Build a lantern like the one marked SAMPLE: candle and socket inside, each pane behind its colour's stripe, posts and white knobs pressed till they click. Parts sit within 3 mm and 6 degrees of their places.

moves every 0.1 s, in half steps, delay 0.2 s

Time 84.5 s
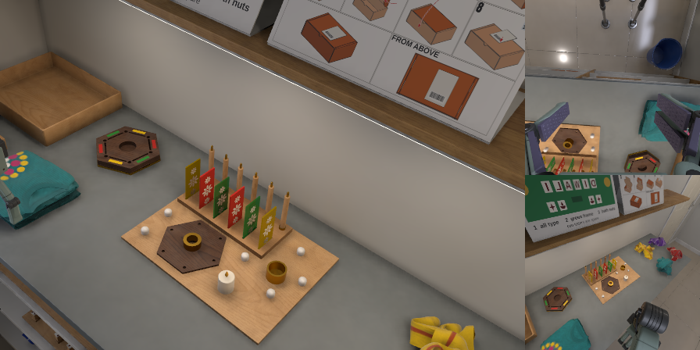C541 R389688437500600500418500557120e311670447

hold
R500496500
R500484500e500484500
R500468500e500468500
R500454500e500456500
R500446500e504452499
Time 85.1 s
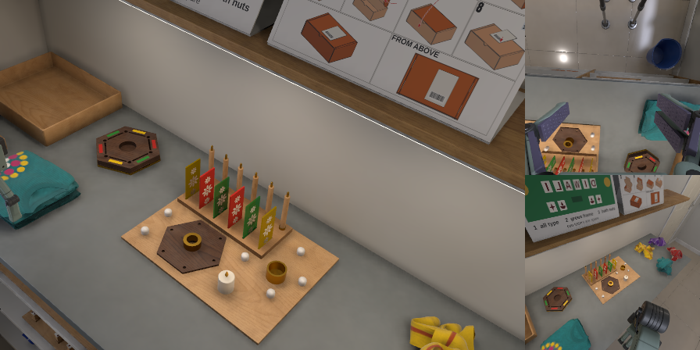C541 R389685437500600500418500557120e311669447

R500448500e504452499
R500454500e500454500
R500458500e498456501
R500456500e500456500
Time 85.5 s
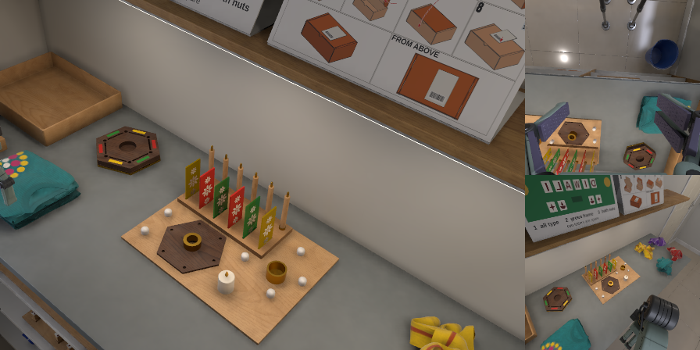C541 R389675437500600500418500557120e311659447

R500458500e500458500
R500458500e500458500
R500460500e498458501
R500468500e497460503
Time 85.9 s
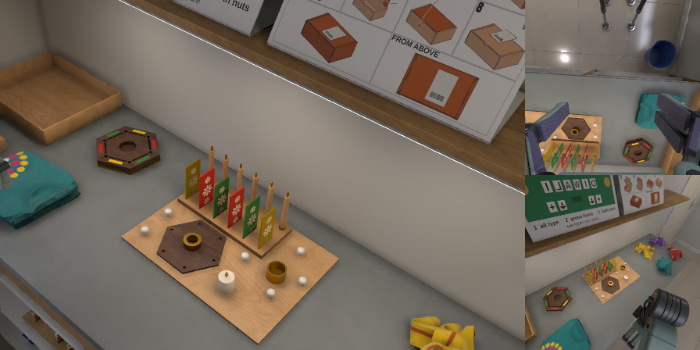C541 R389665437500600500418500557120e311650447

R500484500e497476503
hold
hold
hold
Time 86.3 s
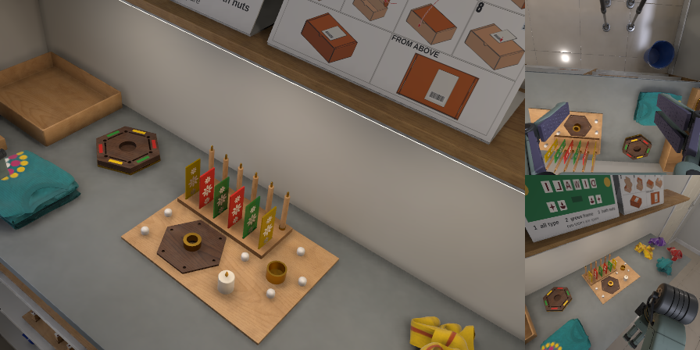C541 R389660437500600500418500557120e311642447

hold
hold
B504499500
B513497499
B525494497
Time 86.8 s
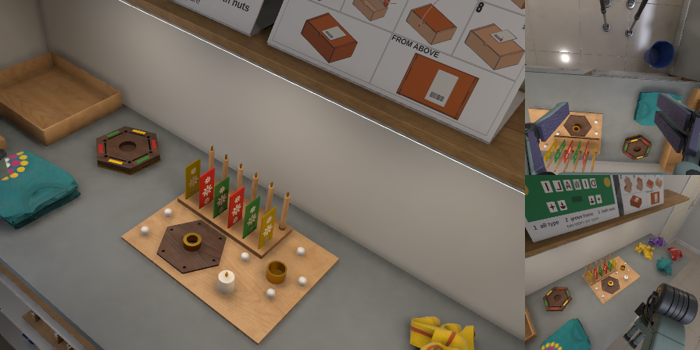C541 R389660437500600500418500557120e311643447

B537491495
R503502503 B547489494
B555488494
B560486493
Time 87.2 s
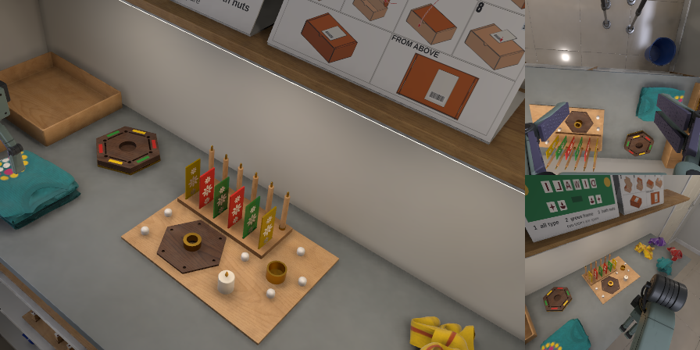C541 R397660443500600500418500557120e319643453

B562485493
B564485493
B565485493
B560486493
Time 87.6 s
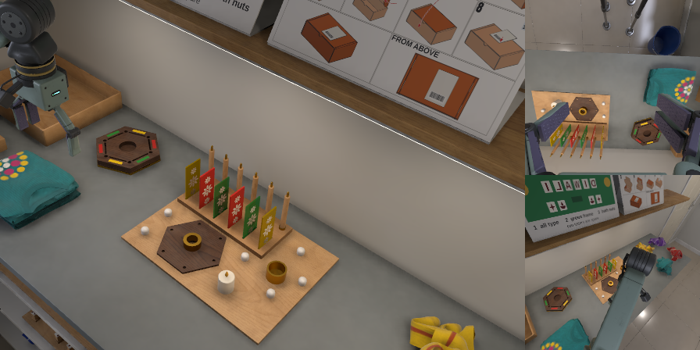C541 R418660458500600500419500559120e340643469

B554487493
B547489494
B538491496
B526494497
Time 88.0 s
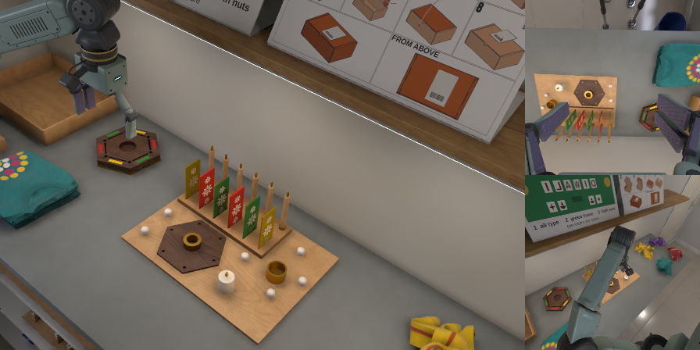C541 R441660473500600500421500561120e363643486

B515497498
hold
hold
hold
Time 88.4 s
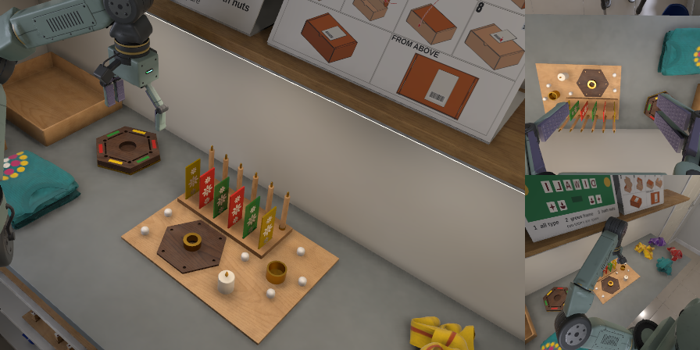C541 R452660480500600500421500562120e374643494

hold
hold
hold
hold
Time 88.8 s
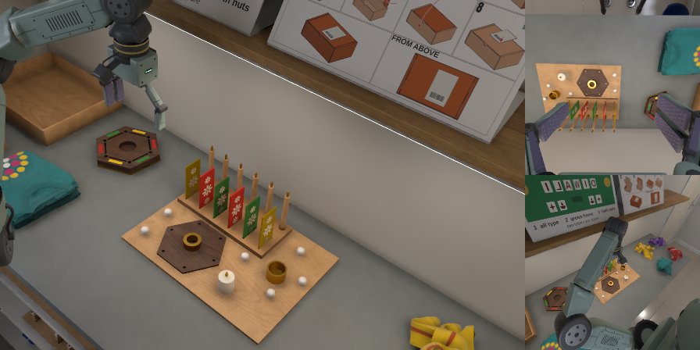C541 R451660480500600500421500562120e373643494

R500516500500498500460
R502538499500494500460
R508566497500488500460
R517584494500482500460
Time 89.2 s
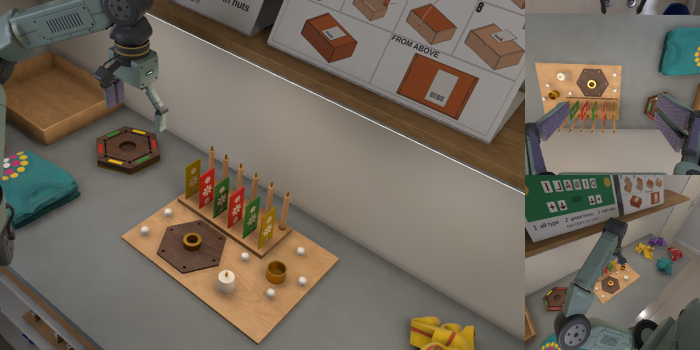C541 R451662480500600500421500561117e373643495

R535594490500478500462e512530521
R552592486500476500500e537534527
R567580480499474498500e563538529
R576568475499472498500e576534524
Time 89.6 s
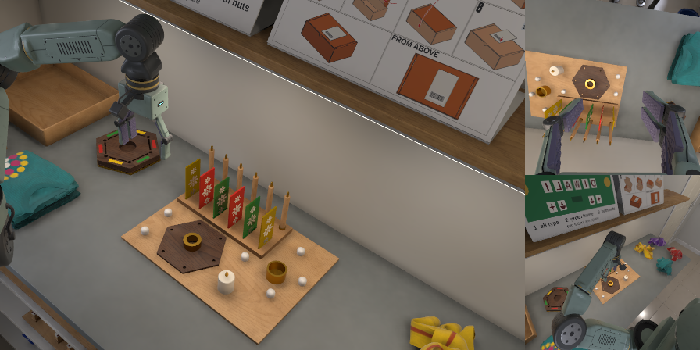C541 R457680478500600500413500549083e373648498

R585558472500470500500e585522512
R592552472500470500500e596528508
R596548470501470497500e596524500
R597546470501470497500
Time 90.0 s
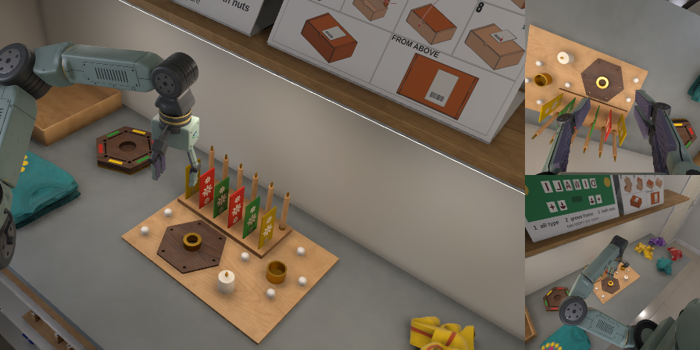C541 R473694473499600500405499530068e389654503

R596544470501470497500
R597544470499468498500
R598544472499470498500e592528478
R598544472501472497500e596544477
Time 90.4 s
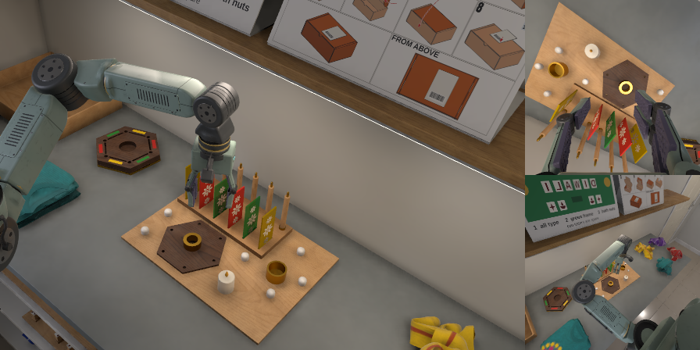C541 R493705467499600500400499509068e409658501

R597546470501472497500
R596544470501474497500
R594542471501476497500
R588540473499480498500
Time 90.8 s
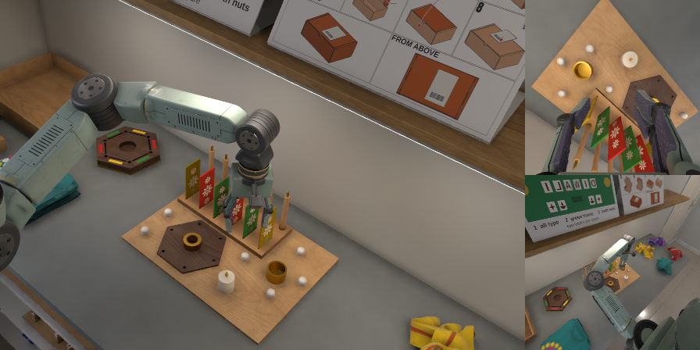C541 R514714461499600500401499488068e429665495

R569530480499484498500
R547520488501490497500
R523508494
hold
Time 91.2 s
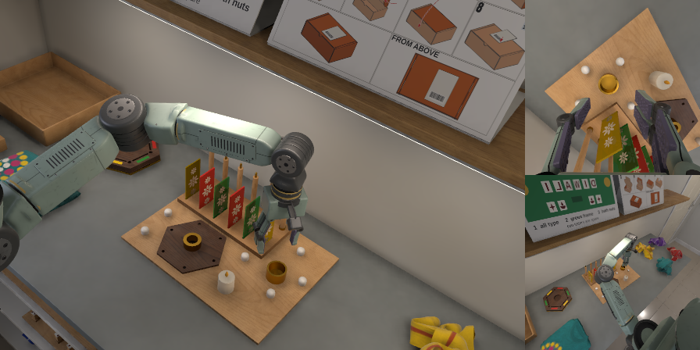C541 R530722456499600500403499474068e444670485

R501498502
R501498502499500498500
R500502500
R499518496
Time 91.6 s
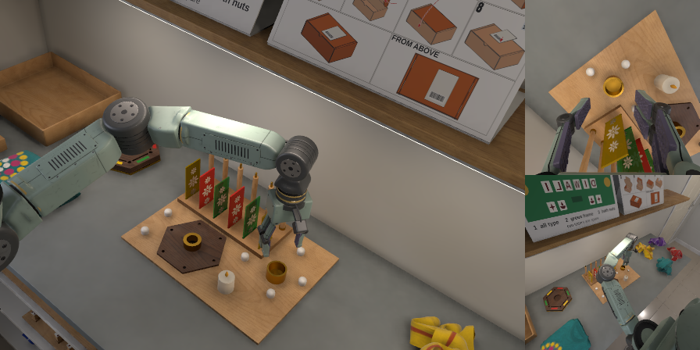C541 R532723456500600500404500474068e447670483

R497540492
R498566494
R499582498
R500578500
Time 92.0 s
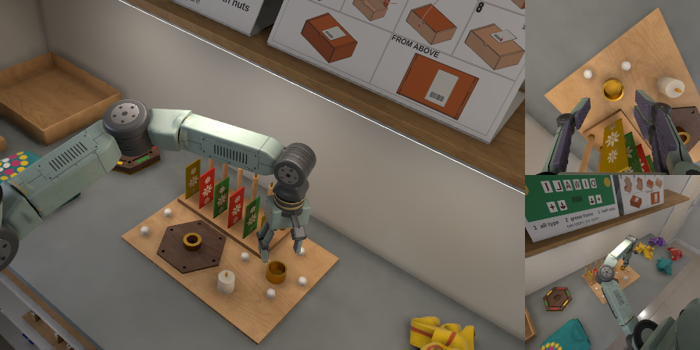C541 R531728455500600500404500474068e446672484

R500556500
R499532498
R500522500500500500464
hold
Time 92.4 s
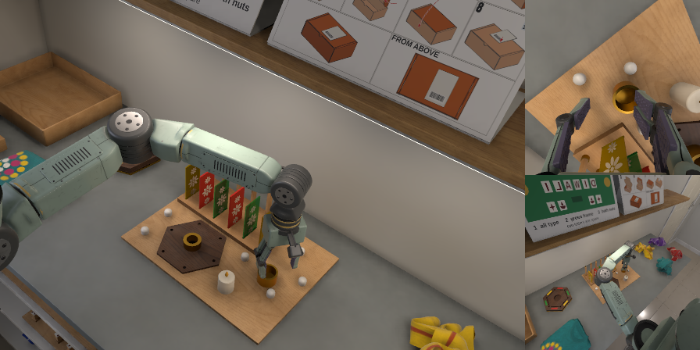C541 R531741454500600500404500474068e447679486

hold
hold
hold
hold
